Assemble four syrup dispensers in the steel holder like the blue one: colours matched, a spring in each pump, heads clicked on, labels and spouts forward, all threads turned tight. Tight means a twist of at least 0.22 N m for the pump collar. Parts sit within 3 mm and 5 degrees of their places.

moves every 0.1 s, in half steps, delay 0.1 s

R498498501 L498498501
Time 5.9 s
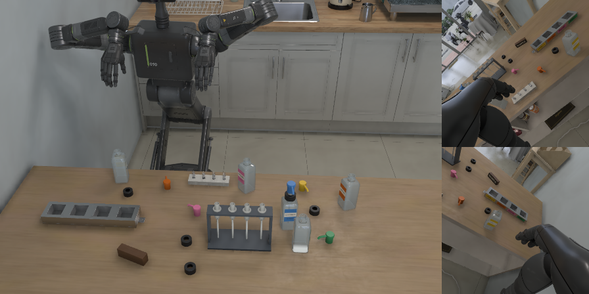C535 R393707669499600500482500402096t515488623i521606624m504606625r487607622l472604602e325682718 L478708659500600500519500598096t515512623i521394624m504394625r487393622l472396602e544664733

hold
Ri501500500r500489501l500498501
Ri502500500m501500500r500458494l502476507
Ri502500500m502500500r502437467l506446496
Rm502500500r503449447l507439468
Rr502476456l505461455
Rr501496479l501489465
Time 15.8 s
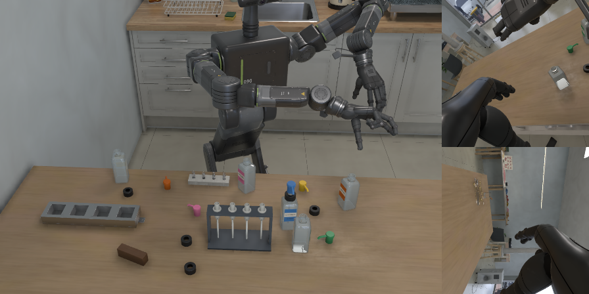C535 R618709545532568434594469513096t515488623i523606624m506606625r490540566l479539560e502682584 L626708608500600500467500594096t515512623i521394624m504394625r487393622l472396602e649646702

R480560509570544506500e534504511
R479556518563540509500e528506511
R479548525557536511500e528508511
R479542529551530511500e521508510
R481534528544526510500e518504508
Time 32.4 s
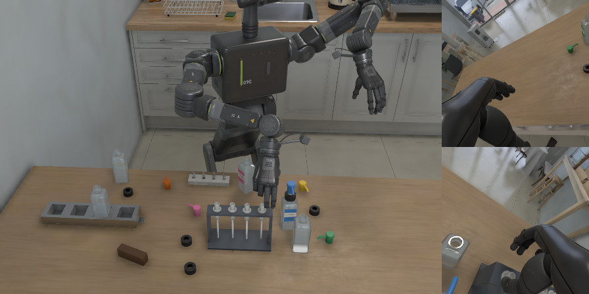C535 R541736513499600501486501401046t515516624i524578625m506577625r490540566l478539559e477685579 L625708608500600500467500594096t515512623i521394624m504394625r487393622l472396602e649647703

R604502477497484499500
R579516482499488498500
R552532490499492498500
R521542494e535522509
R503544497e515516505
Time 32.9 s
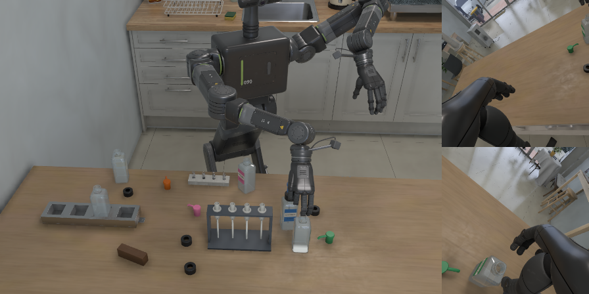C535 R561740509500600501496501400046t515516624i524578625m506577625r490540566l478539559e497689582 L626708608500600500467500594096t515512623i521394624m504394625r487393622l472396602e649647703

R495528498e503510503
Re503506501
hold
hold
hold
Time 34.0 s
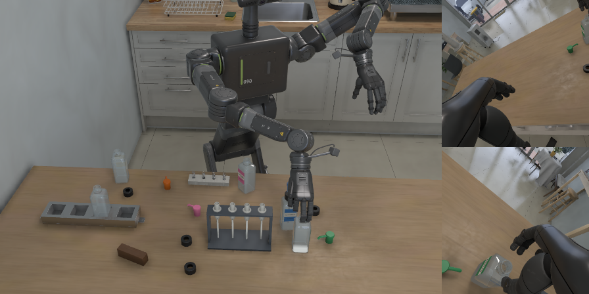C535 R560746508500600500495500400046t515516624i524578625m506577625r490540566l478539559e497691582 L625708608500600500467500594096t515512623i521394624m504394625r487393622l472396602e649646703

hold
R498506505t500504500i500497500m500496500
R498516505t500505500i500496500m500495500
R497524503i500496500m500495500
R499524503t500504500i500496500m500495500
R499522503t500504500i500496500m500495500
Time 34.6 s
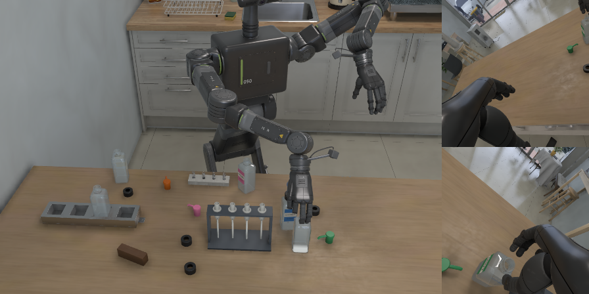C535 R560749509500600500495500400038t515520624i524574625m506573625r490540566l478539559e497693582 L626708608500600500467500594096t515512623i521394624m504394625r487393622l472396602e649646703

R496516501t500504500i500496500m500495500
R496508501t500504500i500496500m500495500
Rt500504500i500496500m500495500
Rt500504500i500496500m500495500
Rt500504500i500496500m500495500
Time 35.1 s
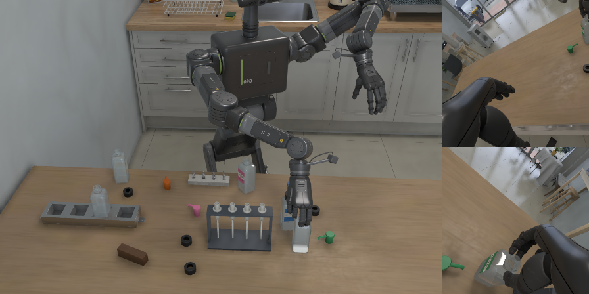C535 R560753509500600500495500400025t515526624i524567625m506565625r490540566l478539559e497695582 L626708608500600500467500594096t515512623i521394624m504394625r487393622l472396602e649646703

Rt500499500i500496500m500500499
Ri500496501m500501500
Rt500503499i500501500m500498499
Rt500510498i499499499m500495499
Rt501515497i499497498m500493498r500500497l501500497
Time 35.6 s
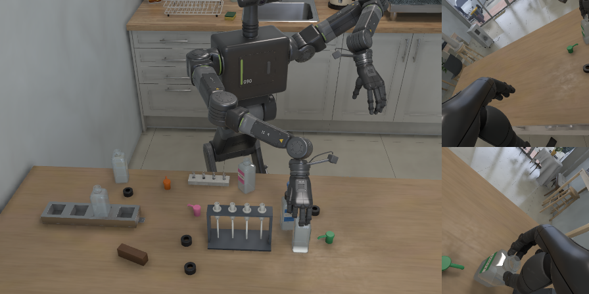C535 R560753509500600500495500400024t515525624i524564626m506564625r490540566l478539559e497695582 L626708608500600500467500594096t515512623i521394624m504394625r487393622l472396602e649646703

Rt501512497
Ri500495499r500500497
Rt501510498r500500497l501500498
Rl501500498
Rt500511498r500500497l500500498
Rt500512497r500501497l500500498
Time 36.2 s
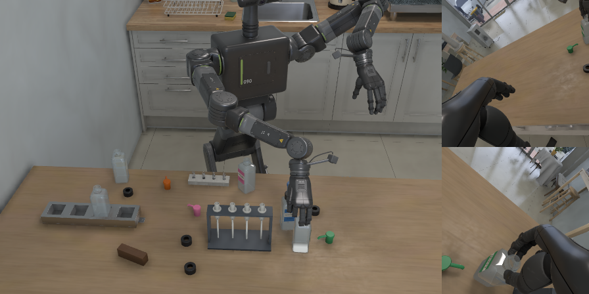C535 R560753509500600500495500400021t516527624i524564625m507563625r490540561l479540555e497695582 L626708608500600500467500594096t515512623i521394624m504394625r487393622l472396602e649646703

R496482501l500500498
R496456501m499494498r500501497l500501498
R498420501t501512497i499495498m499493497l500501498
R499388503
R491376503r500501499l500501499e494432502
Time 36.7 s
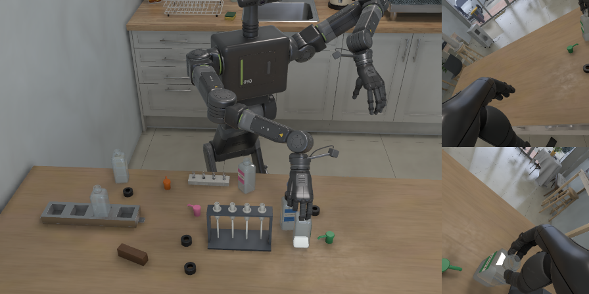C535 R560741509500600500495500400021t515528624i524564625m506563625r490541557l478541552e496688581 L626708608500600500467500594096t515512623i521394624m504394625r487393622l472396602e649646703

R479384506e482434502
R457396509e457446499
R430398513m500494498r499501499
R414404514t501513497i499494499
R414408516t501514496m500493497
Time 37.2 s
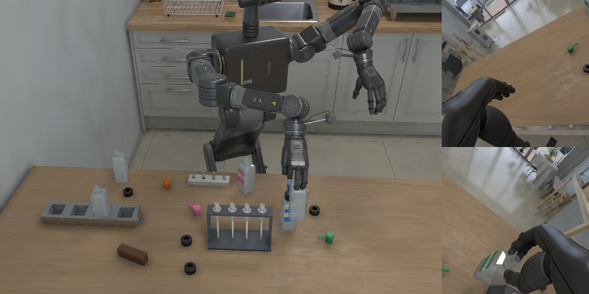C535 R549712511500600500495500400021t515528624i524564625m506563625r490542556l478541551e482673581 L626708608500600500467500594096t515512623i521394624m504394625r487393622l472396602e649646703

R423430517r500501500
R433460516i499493498m500492497
R449496512
R464520507
R478526504
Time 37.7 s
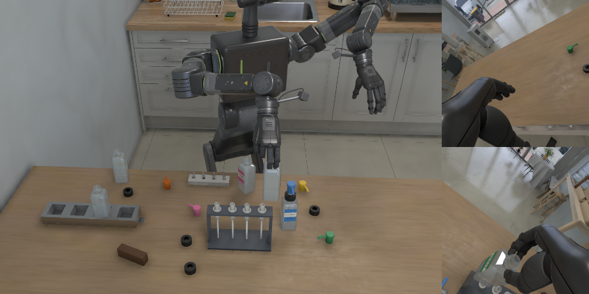C535 R533701514500600500495500400020t515528624i524564625m506563625r490543556l478541551e468670582 L625708608500600500467500594096t515512623i521394624m504394625r487393622l472396602e649647703

hold
R497502503
hold
hold
hold
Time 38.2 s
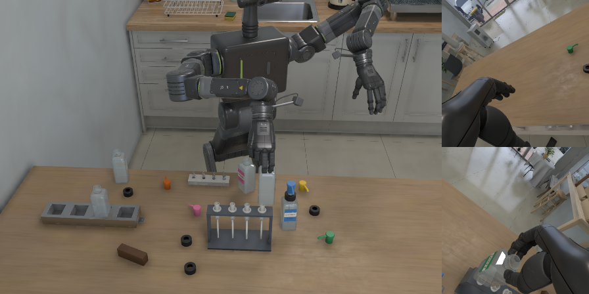C535 R530705515500600500495500400020t515528624i524564625m506563625r490543556l478541551e465672581 L625708608500600500467500594096t515512623i521394624m504394625r487393622l472396602e649646703

hold
B498494500
B493485500
B488474500
B485464500
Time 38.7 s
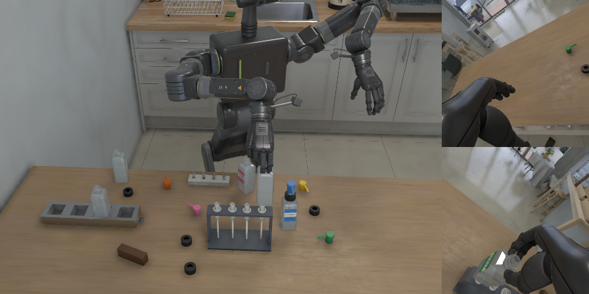C535 R526705515499600500495500400020t515528624i524564625m506563625r490543556l478541551e458672582 L620709608499600500467500594096t515512623i521394624m504394625r487393622l472396602e642646703

B481455499
B478448499
B476443500
B475441500
B475441499
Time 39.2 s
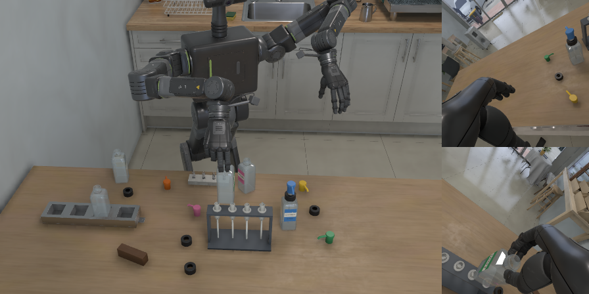C535 R492705517500600500495500400020t515528624i524564625m506563625r490543556l478541551e427672584 L587708610500600500467500595096t515512623i521394624m504394625r487393622l472396602e612646705

B475442499
B477446500
B479451500
B482458500
B486467499
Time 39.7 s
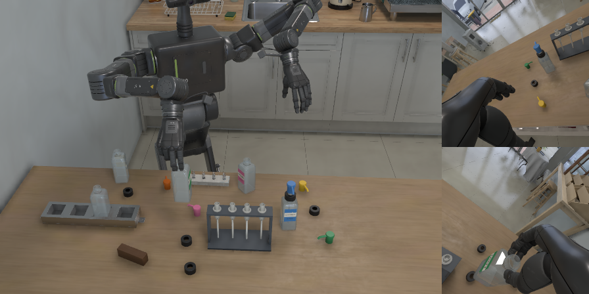C535 R463705519500600500495500400020t515528624i524564625m506563625r490543556l478541551e401672586 L558708612500600500467500595096t515512623i521394624m504394625r487393622l472396602e586646707

B490477500
B495488500
hold
hold
hold
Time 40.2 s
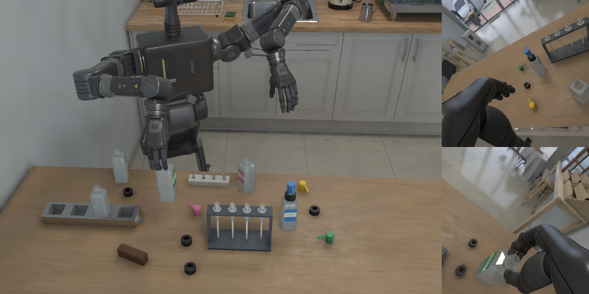C535 R454705520500600500495500400020t515528624i524564625m506563625r490543556l478541551e390672587 L549708613500600500468500595096t515512623i521394624m504394625r487393622l472396602e574647708

hold
R490496502500500500500
R491496503
hold
hold
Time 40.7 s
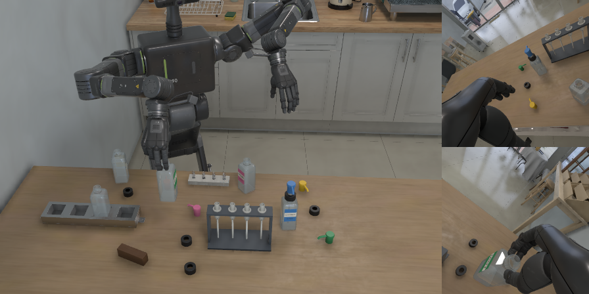C535 R454705520500600500495500400020t515528624i524564625m506563625r490543556l478541551e389671587 L550708613500600500468500595096t515512623i521394624m504394625r487393622l472396602e574646708

hold
hold
R489476504500496500500
R475456507501490497500
R454458513501482497500
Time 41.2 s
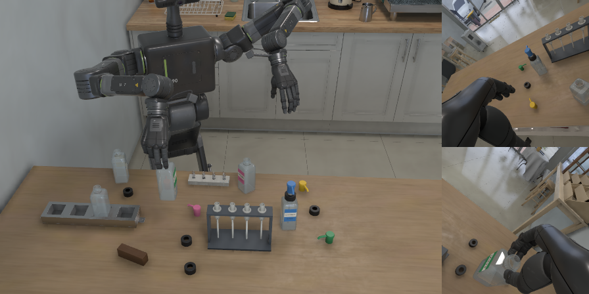C535 R453702520500600500497500400020t515528624i524564625m506563625r490543556l478541551e389671587 L550708613500600500468500595096t515512623i521394624m504394625r487393622l472396602e574646708

R434478518503474497500
R408498521505462496500
R390516525507454495500
R381526529509450495500e384536544
R377526530509448495500
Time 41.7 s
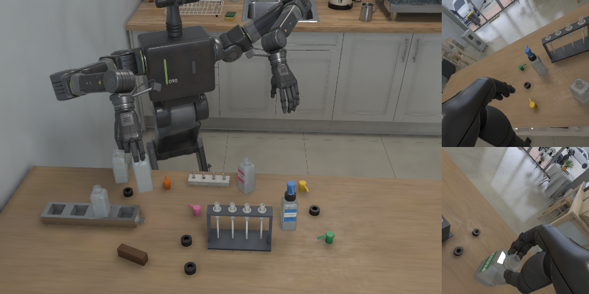C535 R432700525502600505529504404020t515528624i524564625m506563625r490543556l478541551e368675592 L550708613500600500468500595096t515512623i521394624m504394625r487393622l472396602e574647708

R375524531507446495500
R377524532508446497500
R379526531508446499500
R379526529511446500500
R377526530509444501500
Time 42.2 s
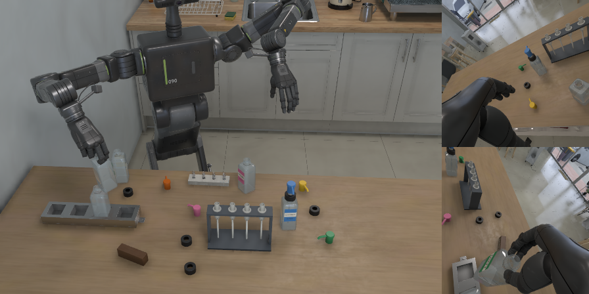C535 R399708534500599513570509429020t515528624i524564625m506563625r490543556l478541551e345684605 L550708613500600500468500595096t515512623i521394624m504394625r487393622l472396602e574647708

R381526530509444501500t500514497e482506519
R385530529507448502500e488502513
R393534528508452504500
R407554525506456504500
R422574520506462504500
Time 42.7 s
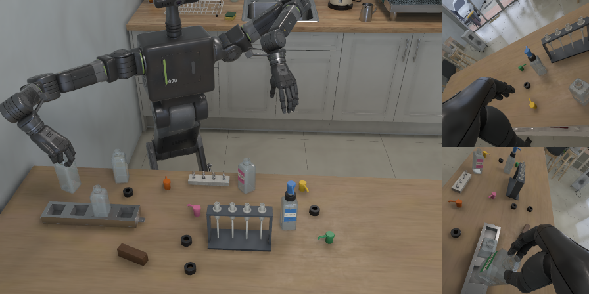C535 R367717541492598519594514470020t515528625i524564625m506563625r490543556l478541551e340686610 L549708613500600500468500595096t515512623i521394624m504394625r487393622l472396602e574647708

R434588518504470505500
R444592516503474503500
R462574512503482501500
R477550506501488502500
R491524503
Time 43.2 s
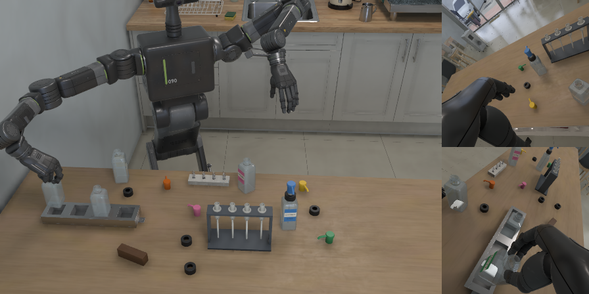C535 R352740545485597519599516494020t515528625i524564625m506563625r490543556l478541551e340693609 L549708613500600500468500595096t515512623i521394624m504394625r487393622l472396602e574647708

hold
hold
hold
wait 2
R503496501
R507496502
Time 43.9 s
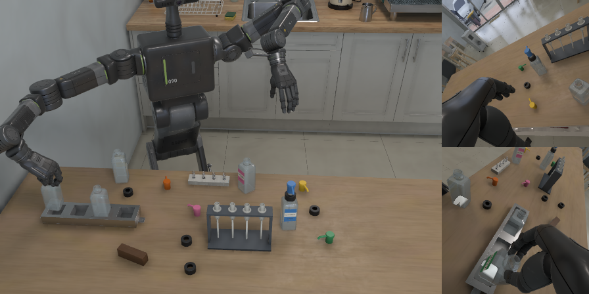C535 R351741545485597519598517494020t515528625i524564625m506563625r490543556l478541551e340693610 L549708613500600500468500595096t515512623i521394624m504394625r487393622l472396602e574646708

hold
hold
hold
R501510502503498501500
R500520500503496503500
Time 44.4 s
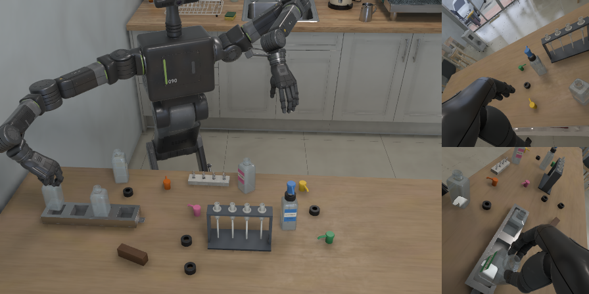C535 R352741545485597519598517494020t515528625i524564625m506563625r490543556l478541551e341694609 L549708613500600500468500595096t515512623i521394624m504394625r487393622l472396602e574646708

R500520500
R503514501
R506506498
R510500492
R512498487
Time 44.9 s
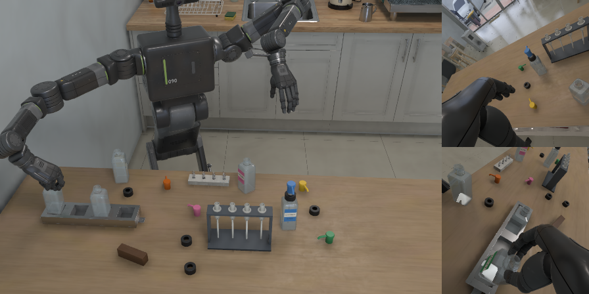C535 R352745544483597520598518496020t515528625i524564625m506563625r490543556l478541551e342695608 L549708613500600500468500595096t515512623i521394624m504394625r487393622l472396602e574646708

R513500489497500499500
R504504499494500496500
R495506510491500493500
R493504511
R498500507497500497500
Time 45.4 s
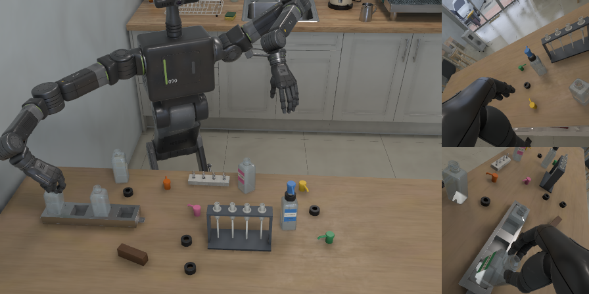C535 R353747543485598517599516496021t515528625i524564625m506563626r490543556l478541551e341696609 L549708613500600500468500595096t515512623i521394624m504394625r487393622l472396602e574646708

hold
hold
hold
hold
R492504513490500491500
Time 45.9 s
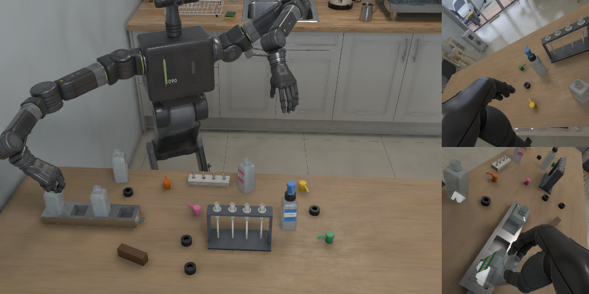C535 R353747544486598515599515495020t515528625i524564625m506563626r490543556l478541551e340696610 L549708613500600500468500595096t515512623i521394624m504394625r487393622l472396602e574647708

R480510526484500485500
R472514534481500483500
R477514530484500485500
R484512521490500489500
R493510511
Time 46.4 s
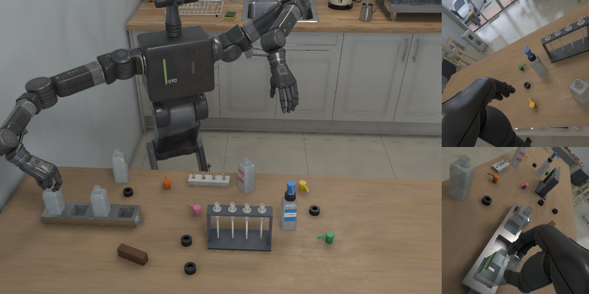C535 R348750549497600504600504495020t515528625i524564625m506562625r490543556l478541551e332696620 L549708613500600500468500595096t515512623i521394624m504394625r487393622l472396602e574647708

R501504504497500499500t501510498i499495499m500495498
hold
Rt501510497
hold
R501500502
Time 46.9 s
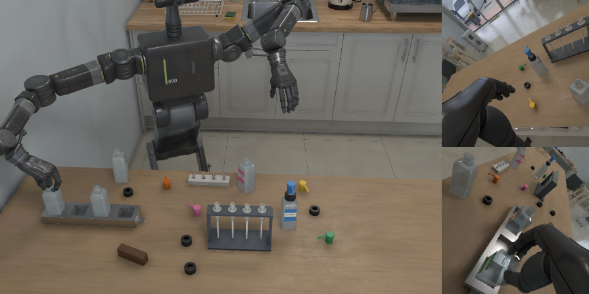C535 R347752550499600501600501495021t515527625i524564625m507562625r490543556l478541551e330696623 L549708613500600500468500595096t515512623i521394624m504394625r487393622l472396602e574647708

hold
Rt500505499i499498499m500498499
Rt500501500i500501500m500500501
Rt500499500m500501500
Rt500499500i500502500m500502500
Rt500498500i500502500m500503500
R502498499t500498500i500503500m500503500
Rt500492500i500508500m500511500r500498503l500499501
Rt500491500i500511500m500516500r500497504l501498505
Rt500494499m500516499r500498507l500499504
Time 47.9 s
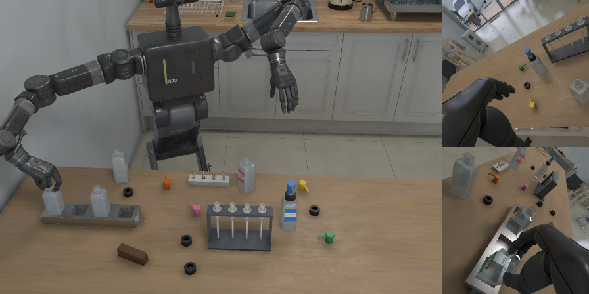C535 R347752550499600501600501494031t515522625i524569625m507567625r490543557l478541551e330696623 L549708613500600500468500595096t515512623i521394624m504394625r487393622l472396602e574646708

Rm500508499l500499503
Ri500501500m500499500r500499503l500500502
Rm500496501r500500502
Rt500500501r500500502l501500502
R503494501r500500502
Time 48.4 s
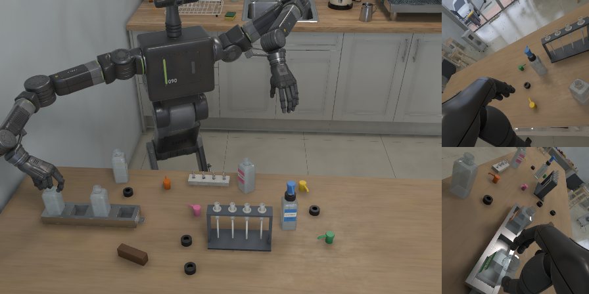C535 R347752550499600501600501494046t515516624i524577625m507579625r490540564l478540557e330696623 L549708613500600500468500595096t515512623i521394624m504394625r487393622l472396602e574646708

R503482501r500500502l500500502
R503460503l500500502
R510446511500496500500
R525444527500490500500
R545458548500482500500
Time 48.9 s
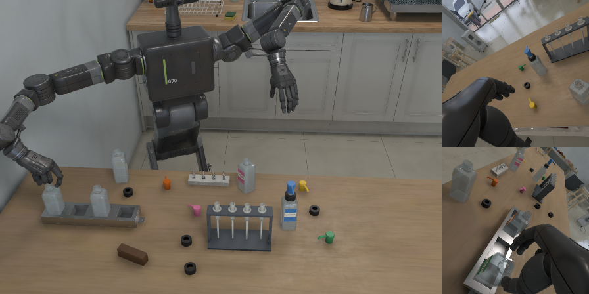C535 R349744552499600501600501497046t515516625i524577625m507578625r490540566l478539560e329694625 L549708613500600500468500595096t515512623i521394624m504394625r487393622l472396602e574646708

R563478567500476500500
R576496581500470500500
R587500592502464499500
R592500596501462497500
R593500598501464497500
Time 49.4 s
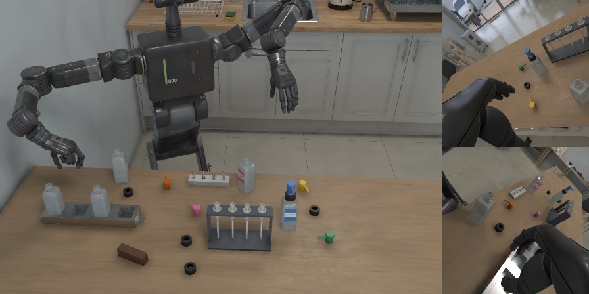C535 R365740569498600500598502520046t515516625i524577625m507578625r490540566l478539560e324691634 L549708613500600500468500595096t515512623i521394624m504394625r487393622l472396602e574646708

R593502598501464497500
R593502598501462497500
R586502590501464497500
R572504574502472499500
R554514555502480499500
